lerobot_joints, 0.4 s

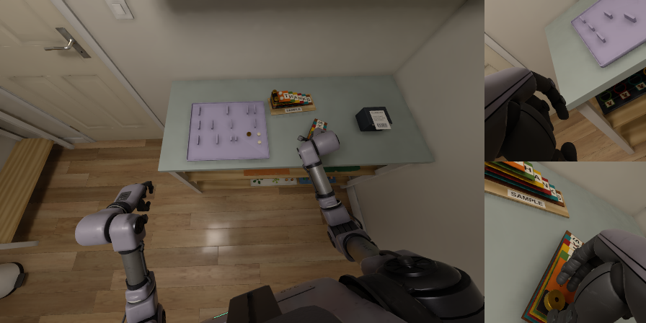R joints 1 19 107 -8 -83 48, 460 -434 91, -1 -1 -100, 71 -71 0, 31, tips 15 24 124, 22 69 125, 5 70 125, -11 41 62, -27 39 56. L joints -7 17 133 18 -87 4, 409 299 147, 0 0 -100, -99 15 0, 15, tips 15 -25 109, 23 -67 109, 5 -43 74, -11 -40 66, -27 -38 59. Torso joints 557. Base. Head -17 69. Camera 213 -16 784, 34 -11 -93, -29 -96 0
{"right_j1.pos": 1.2, "right_j2.pos": 18.9, "right_j3.pos": 106.8, "right_j4.pos": -8.4, "right_j5.pos": -82.9, "right_j6.pos": 47.7, "right_grip.pos": 32, "right_thumb_x.pos": 14.6, "right_thumb_y.pos": 23.8, "right_thumb_z.pos": 124.2, "right_index_x.pos": 22.5, "right_index_y.pos": 69.4, "right_index_z.pos": 125.3, "right_middle_x.pos": 5.0, "right_middle_y.pos": 69.5, "right_middle_z.pos": 125.3, "right_ring_x.pos": -11.5, "right_ring_y.pos": 41.1, "right_ring_z.pos": 61.7, "right_little_x.pos": -27.3, "right_little_y.pos": 38.5, "right_little_z.pos": 56.2, "left_j1.pos": -7.0, "left_j2.pos": 17.1, "left_j3.pos": 133.2, "left_j4.pos": 17.5, "left_j5.pos": -87.3, "left_j6.pos": 4.5, "left_grip.pos": 16, "left_thumb_x.pos": 15.2, "left_thumb_y.pos": -25.2, "left_thumb_z.pos": 108.6, "left_index_x.pos": 22.7, "left_index_y.pos": -67.3, "left_index_z.pos": 109.3, "left_middle_x.pos": 5.0, "left_middle_y.pos": -43.3, "left_middle_z.pos": 73.9, "left_ring_x.pos": -11.3, "left_ring_y.pos": -40.1, "left_ring_z.pos": 65.8, "left_little_x.pos": -27.1, "left_little_y.pos": -37.7, "left_little_z.pos": 59.2, "t1.pos": 557.2, "forward.pos": 0.0, "left.pos": 0.0, "turn_left.pos": 0.0, "pan.pos": -17.1, "tilt.pos": 68.8}

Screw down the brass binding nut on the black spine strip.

{"right_j1.pos": -6.7, "right_j2.pos": 42.2, "right_j3.pos": 109.5, "right_j4.pos": 39.6, "right_j5.pos": -61.2, "right_j6.pos": 5.0, "right_grip.pos": 32, "right_thumb_x.pos": 14.7, "right_thumb_y.pos": 23.9, "right_thumb_z.pos": 124.2, "right_index_x.pos": 23.0, "right_index_y.pos": 69.4, "right_index_z.pos": 125.3, "right_middle_x.pos": 5.0, "right_middle_y.pos": 69.7, "right_middle_z.pos": 125.3, "right_ring_x.pos": -11.5, "right_ring_y.pos": 40.1, "right_ring_z.pos": 65.7, "right_little_x.pos": -27.4, "right_little_y.pos": 37.8, "right_little_z.pos": 58.4, "left_j1.pos": -7.0, "left_j2.pos": 17.0, "left_j3.pos": 133.2, "left_j4.pos": 17.4, "left_j5.pos": -87.3, "left_j6.pos": 4.4, "left_grip.pos": 16, "left_thumb_x.pos": 15.1, "left_thumb_y.pos": -25.3, "left_thumb_z.pos": 108.6, "left_index_x.pos": 23.3, "left_index_y.pos": -67.3, "left_index_z.pos": 109.3, "left_middle_x.pos": 5.0, "left_middle_y.pos": -43.3, "left_middle_z.pos": 74.1, "left_ring_x.pos": -11.4, "left_ring_y.pos": -40.0, "left_ring_z.pos": 65.6, "left_little_x.pos": -27.3, "left_little_y.pos": -37.4, "left_little_z.pos": 59.1, "t1.pos": 557.3, "forward.pos": 0.2, "left.pos": 0.2, "turn_left.pos": 0.0, "pan.pos": -17.0, "tilt.pos": 68.8}
